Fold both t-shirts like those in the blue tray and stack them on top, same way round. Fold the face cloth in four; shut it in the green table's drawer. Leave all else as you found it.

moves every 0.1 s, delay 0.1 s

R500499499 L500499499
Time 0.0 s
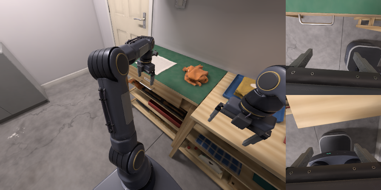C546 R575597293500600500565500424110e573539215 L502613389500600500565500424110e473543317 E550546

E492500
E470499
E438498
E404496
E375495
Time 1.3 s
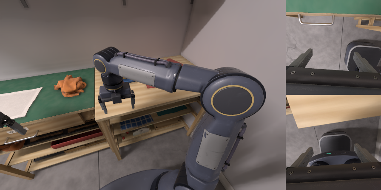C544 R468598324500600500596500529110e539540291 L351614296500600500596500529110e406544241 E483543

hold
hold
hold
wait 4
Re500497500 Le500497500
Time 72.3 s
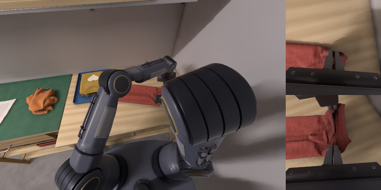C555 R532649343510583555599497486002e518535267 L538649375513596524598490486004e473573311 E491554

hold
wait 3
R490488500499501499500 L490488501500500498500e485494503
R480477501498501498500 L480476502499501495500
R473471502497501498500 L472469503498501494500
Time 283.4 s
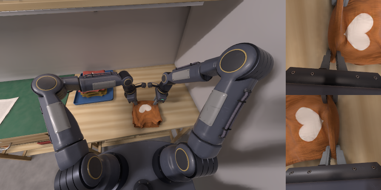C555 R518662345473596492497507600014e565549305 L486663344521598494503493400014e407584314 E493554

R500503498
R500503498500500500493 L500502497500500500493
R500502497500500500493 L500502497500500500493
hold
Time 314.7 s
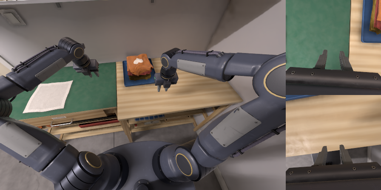C555 R526627346499600509600500510033e570536281 L424619367497595531600500509032e390567282 E493554

B501576499
B501576499
B501576500
B502573500
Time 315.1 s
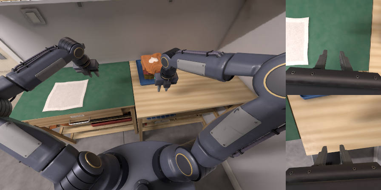C555 R526627346499600509600500510033e570536281 L424619367497595531600500509032e390567282 E493554

B502571500
B502569499
B501566500
B501562500
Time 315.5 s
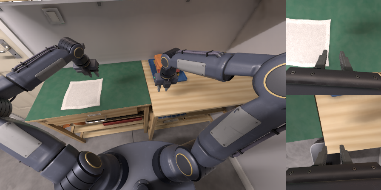C555 R526627345499600509600500510033e569536281 L424619367497595531600500509032e389567282 E493554

B501555500
B501551499
B501543500
B501537500
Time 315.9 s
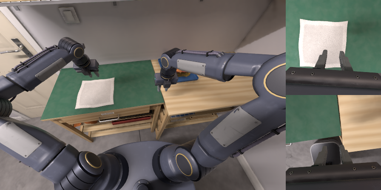C555 R526627345499600509600500510033e569536280 L424619367497595531600500509032e389567282 E493554

B500530500
B500522500
B500515500
B501507500
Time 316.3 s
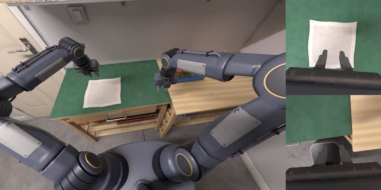C555 R527627346499600509600500510033e567536280 L424619367497595531600500509032e387567282 E493554

B502507500
B506515501
B511529502
B516542504
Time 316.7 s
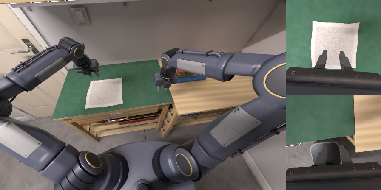C555 R526627346499600509600500510033e566536280 L423619367497595531600500509032e386567282 E493554

B520552504
B523558505
B523559505
B523559505
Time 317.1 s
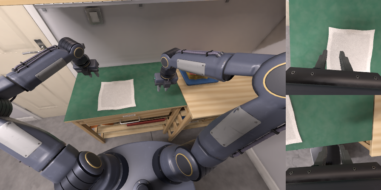C555 R526627346499600509599500510033e569536279 L424619367497595531600500509032e389567281 E493554

B521554504
B518546504
B514537503
B509523502
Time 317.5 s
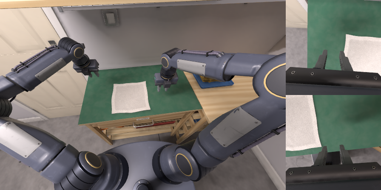C555 R526627345499600509600500510033e566536280 L424619367497595531600500509032e386567281 E493554

hold
hold
hold
hold
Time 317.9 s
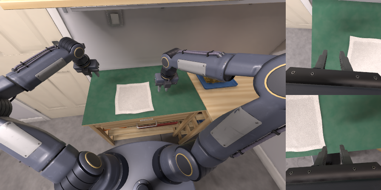C555 R526627345499600509600500510033e566536280 L424619367497595531600500509032e386567282 E493554

hold
hold
hold
R496500498 L503501501
R490502496501500500500 L505503503
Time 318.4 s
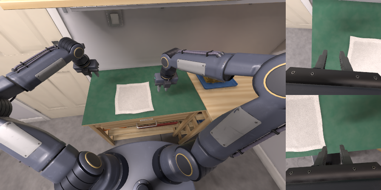C555 R526627345499600509600500510033e566536280 L424619367497595531600500509032e386567282 E493554

R483504494502500500500 L508506505
R478505492502500500497 L511508506
R472506490503499501500 L514511509499499500500
R467508489503499501500 L516513511
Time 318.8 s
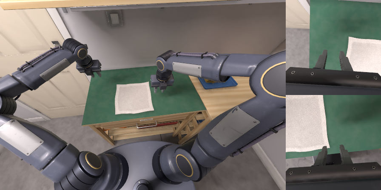C555 R520629344499599511600500510033e564536281 L427622369497595530600500509032e387569285 E493554

R465509490504500501500 L516514511
R463510489503500500500 L516516510500500500497
R463509489504500500500 L515516510
R463510490504499501500 L515516509e507513518
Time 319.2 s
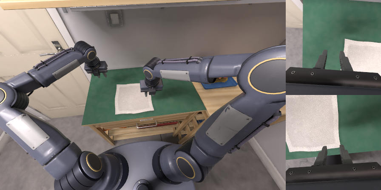C555 R506633340499599515599500510033e558536285 L433628374497596529599500510032e390572292 E493554

R464511490504499501500 L515517509500500500500
R464512491503499501500 L515518509
R464511491503500501500 L514517508499499500500
R463511491 L513518507
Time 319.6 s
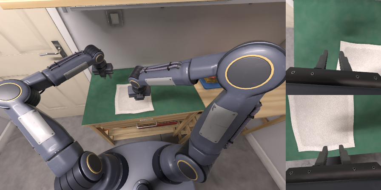C555 R491637336498598520599500511030e548537289 L439635378497596529599500510029e393576299 E493554

R462512490 L512518507
R462512491501500500500 L512519507
R463513491 L512519506500500500500
R464514491 L511519506e506514513
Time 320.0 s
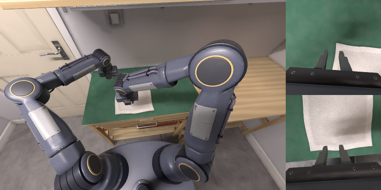C555 R475642332498597522599500511030e535539293 L444643381497596528599500511029e397580304 E493554

R468516493 L511520505e505515512
R471519495 L510521505
R480520497 L508518504
R486521497 L507515503
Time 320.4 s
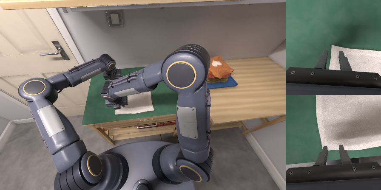C555 R461649330498597522599499511030e521544296 L448652384497596527599500511029e399585309 E493554

R493518498 L505510501
R496514499 L504508500
R498507499
hold
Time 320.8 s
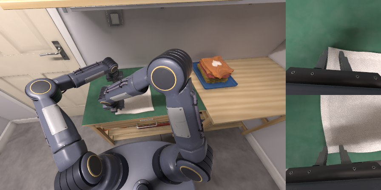C555 R457657329498597522599500511030e514548298 L450657385497596528599500511029e401588311 E493554

hold
L501499499
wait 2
R501501500 L501501499
R501503499 L501502499
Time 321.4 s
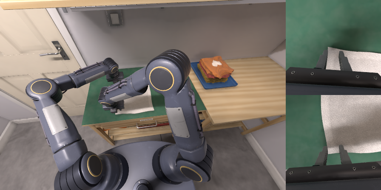C555 R457657329498597523599500511030e514548298 L450657385497596528599500511029e401588311 E493554

R501505499 L502504498
R501506499 L502506497
R501506499 L502507497
R502507499 L501507498
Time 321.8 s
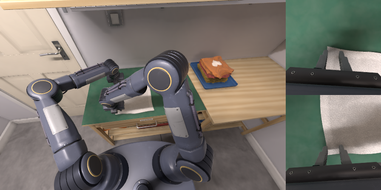C555 R457660329498597523599500511030e513549298 L451660385497596528599500511029e401588311 E493554

R502507499 L502506497
R501507499 L502506497
R501505498 L502505497
R501504498 L501504498e499507502
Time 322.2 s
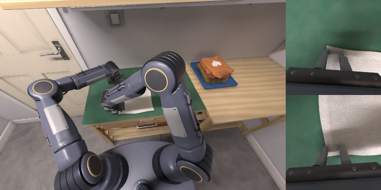C555 R457663329498597523599500511030e511550299 L451663384497596528599500511029e401589312 E493554

R501502499500500500497 L501502499500500500497
R501501499500500500496 L501502499499500500509
R501501499500500500508
hold
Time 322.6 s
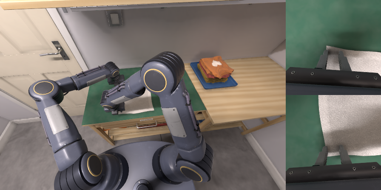C555 R457663329498597523599500511029e511550299 L451663384497596527599500511027e400591312 E493554

L501501498500500500500
hold
hold
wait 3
R502501499500500501495 L501501499500500500495
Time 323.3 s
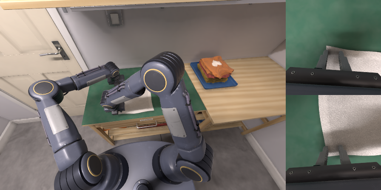C555 R457663329498597523599500511028e511550299 L451663384497596528599500511028e400591312 E493554

L502501499
R504501499499500500490 L503501499500500500490
R504501500 L504501499
R504501500500500500494 L505501499499500500490
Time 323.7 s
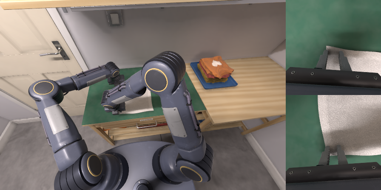C555 R458663329497597522599500512018e512550299 L452663384497596528599500512024e401590312 E493554

R505501500 L505501499499500500493
R505501500500500500493 L505501499500500500491
R506501500500500500493 L506501499500500500491
R506501500500500500495 L507501499500501500492
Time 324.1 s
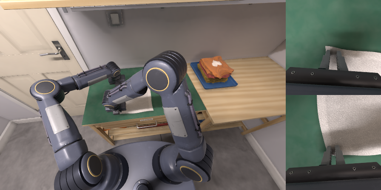C555 R459663329497597523599501512010e512550299 L453663384497596528599500512010e402590313 E493554

R506501499500500499495
L504501499500500500495
hold
hold
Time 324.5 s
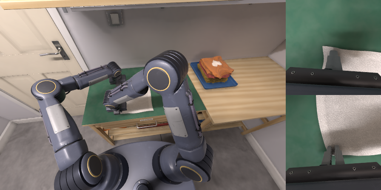C555 R459663329497597523599501512008e513549299 L454663384496596528599501512000e402590313 E493554

L501497499500500499510
L501492499499501499520
L500491499498501499500
L499493499497500498527
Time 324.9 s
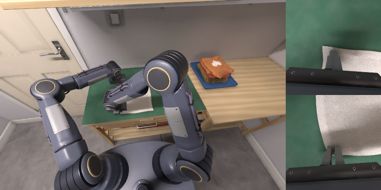C555 R459663329497597523599501512008e513549299 L454661384497596527599500511000e402590313 E493554

L497497498496500497500
L496499498495501497521
L495500498495501497500
L495500499495500496504
